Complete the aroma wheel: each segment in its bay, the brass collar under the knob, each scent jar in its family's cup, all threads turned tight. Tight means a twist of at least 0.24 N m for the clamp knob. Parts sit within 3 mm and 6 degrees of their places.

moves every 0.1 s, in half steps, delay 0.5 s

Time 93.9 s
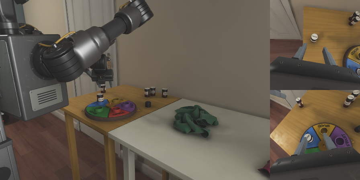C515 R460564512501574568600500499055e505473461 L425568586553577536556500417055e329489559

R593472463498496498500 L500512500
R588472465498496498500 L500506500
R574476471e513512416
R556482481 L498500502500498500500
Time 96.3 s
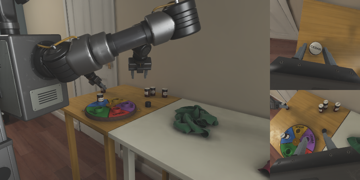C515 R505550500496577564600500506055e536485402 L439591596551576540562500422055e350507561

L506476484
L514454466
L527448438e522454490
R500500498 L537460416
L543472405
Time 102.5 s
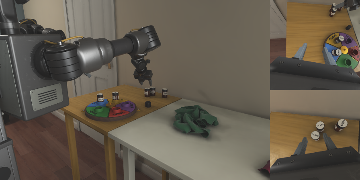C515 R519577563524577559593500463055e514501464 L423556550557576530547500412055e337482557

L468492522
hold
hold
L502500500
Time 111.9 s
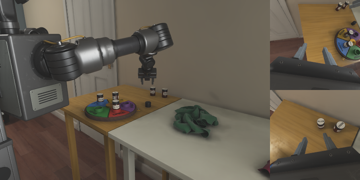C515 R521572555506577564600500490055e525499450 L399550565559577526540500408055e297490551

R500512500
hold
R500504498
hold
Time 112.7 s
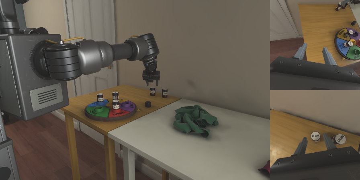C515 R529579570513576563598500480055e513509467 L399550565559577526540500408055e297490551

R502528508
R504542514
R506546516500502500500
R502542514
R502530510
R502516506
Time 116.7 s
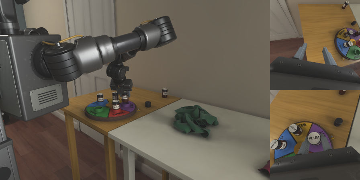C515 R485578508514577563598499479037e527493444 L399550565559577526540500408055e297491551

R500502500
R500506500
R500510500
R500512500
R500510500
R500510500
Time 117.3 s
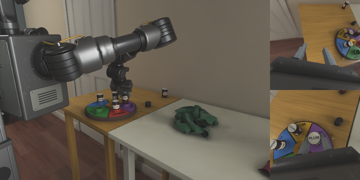C515 R486579508514577563598500479037e527494445 L399550565559577526540500408055e297491551

R500512500
R500512500
R500510500
R500510500
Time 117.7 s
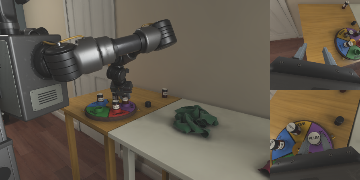C515 R485581508514577563598500479037e527496445 L399550565559577526540500408055e297491551

R500508500
hold
R500502498
hold
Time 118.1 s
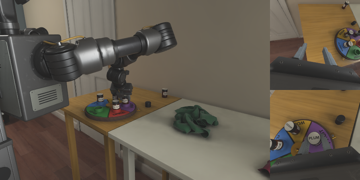C515 R485584508514577563598500479037e528499445 L399550565559577526540500408055e297491551

hold
R500502500500500500518
hold
hold
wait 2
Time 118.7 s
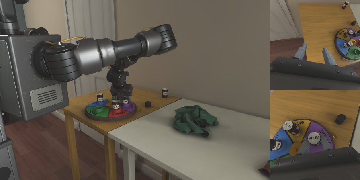C515 R485585508514576563598500479037e528500445 L399550565559577526540500408055e297491551

hold
R498482494
R498454484
R510428488500498500500e500432470
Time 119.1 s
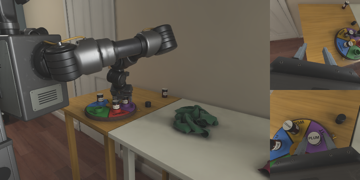C515 R486585508514576563598500479055e528501445 L399550565559577526540500408055e297491551

R534416502500496500500
R560432527500496500500
R577466551500494500500
R589494569500492500500e525528454
R591506575500492500500
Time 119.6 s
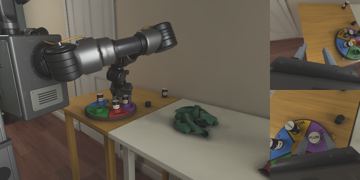C515 R485581507514576563598500479055e528497445 L399550565559577526540500408055e297491551

R587510577500492500500
R587510575500492500500
R587510575500492500500
R589510575502494500500e492518534
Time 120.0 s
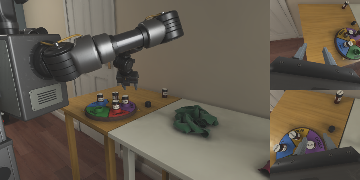C515 R496568511512576563598499482055e532490432 L399550565559577526540500408055e297491551

R589512577502494500500
R587512575500492500500
R587512577500492500500
R587516577500494500500
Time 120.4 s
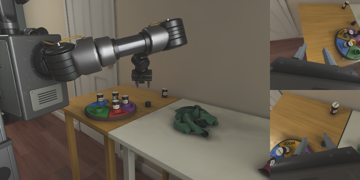C515 R514570527508577563599500488055e534497430 L399550565559577526540500408055e297491551

R575522571502496498500
R557528559
R533528538500500498500
R514524516
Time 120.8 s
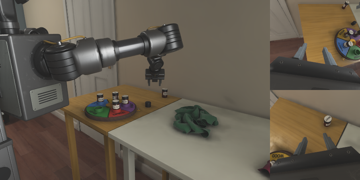C515 R532571542504577564600500494055e532500438 L399550565559577526540500408055e297490551

R502518504
R500512500
hold
R500502500500500500500
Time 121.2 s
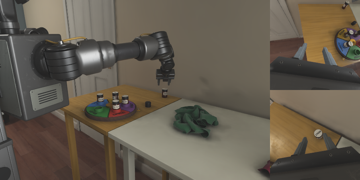C515 R548575557501577564600500497055e524508454 L399550565559577526540500408055e297490551

hold
hold
hold
R500518506
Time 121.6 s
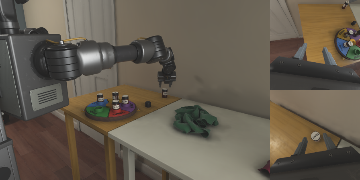C515 R549579559502577564600500497055e521511458 L399550565559577526540500408055e297490551

R498534512
R498548516
R500546518
R500540512
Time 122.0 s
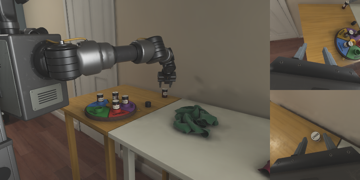C515 R549579559502577564600500497055e521511458 L399550565559577526540500408055e297490551

R500526510
R500512506
hold
hold
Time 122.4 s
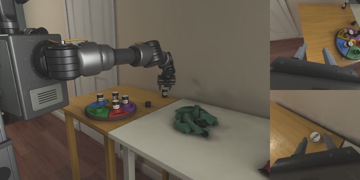C515 R549586561502577564600500497055e518516461 L399550565559577526540500408055e297490551

R500498500500500500478
hold
hold
hold
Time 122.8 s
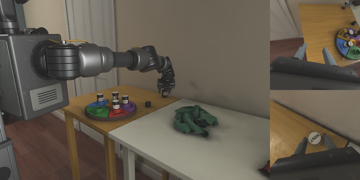C515 R549591563502577564600500497055e514522465 L399550565559577526540500408055e297490551

hold
hold
R494472494
R484444488
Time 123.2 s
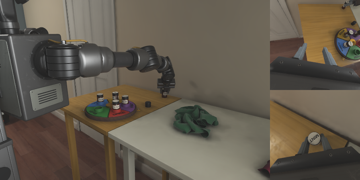C515 R549591563502577564600500497037e514522465 L399550565559577526540500408055e297490551

R462428471500494500500
R437434453500486500500
R419448443500478502500
R411468437500472502500e541456429
R407478437500470502500e533464434
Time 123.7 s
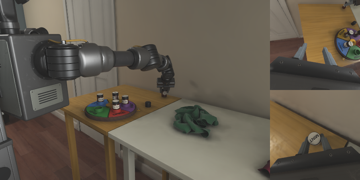C515 R549588563502577564600500497037e515520464 L399550566559577526540500408055e297490551

R405482435500470502500e527470440
R405482435498470502500
R403482433498468500500
R403482433500468500500
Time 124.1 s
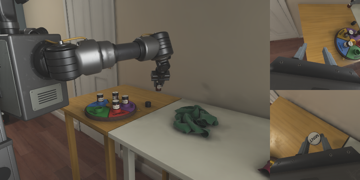C515 R535576553495577564600500508037e526507450 L399550565559577526540500408055e297490551

R405482433500470502500
R407482433498470502500
R407482435498470502500
R405482433500468500500e504484476
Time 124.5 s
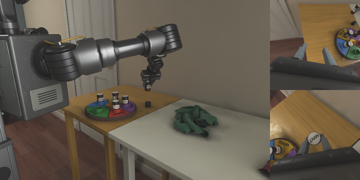C515 R516572540482577562596500528037e532500438 L399550565559577526540500408055e297491551

R403482433500468500500e502478480
R405482433500470502500
R405482433498470502500
R407482433498470502500
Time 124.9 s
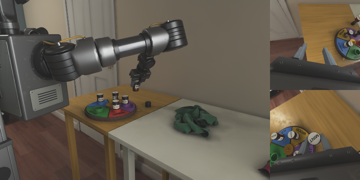C515 R497568526470577557588500548037e535497430 L399550565559577526540500408055e297491551

R407484433498470500500e494482506
R407490433500470500500e492484512
R409502435500470500500e494494520
R423536445498476502500e498520530
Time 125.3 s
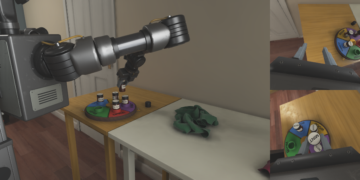C515 R477564512458576549576499565037e535493425 L399550565559577526540500408055e297491551

R443564457498484502500e495538538
R466574474
R486564488
R496544496
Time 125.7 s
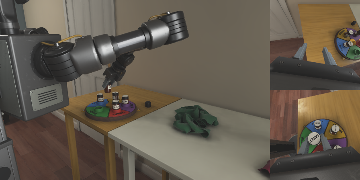C515 R459561498450577539561499579037e534490426 L399550565559577526540500408055e297491551

R500524500
R500512500
R500506500
hold
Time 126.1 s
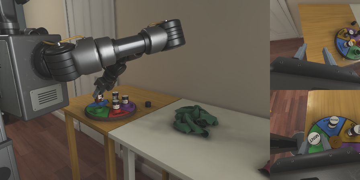C515 R448574491445577533553500585037e533496432 L399550565559577526540500408055e297491551

R502500500
hold
R500500500
hold
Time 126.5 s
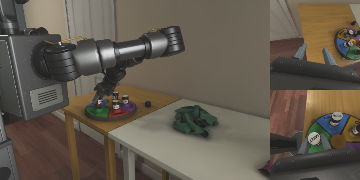C515 R448579491445577534553500585037e534502434 L399550565559577526540500408055e297491551

R500502500
R502506500
R502510502
R500512502502500500500
R500512500
R500510498
R500510500
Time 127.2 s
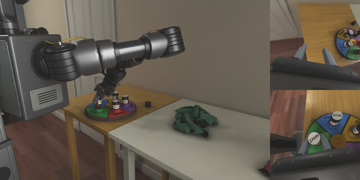C515 R448579491445577534553500585037e534503434 L399550565559577526540500408055e297491551

R500512500
R500512500
R500512500
R500508500
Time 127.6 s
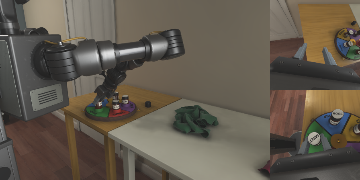C515 R448582491445577534553500585037e534505434 L399550565559577526540500408055e297491551

R500504498
hold
hold
R500502500500500500518
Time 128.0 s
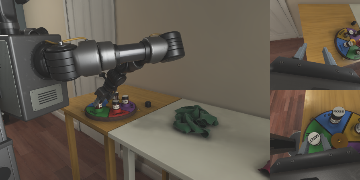C515 R448584491445576534553500585037e534507435 L399550565559577526540500408055e297491551

hold
hold
hold
R506484496
R516456490e504456476
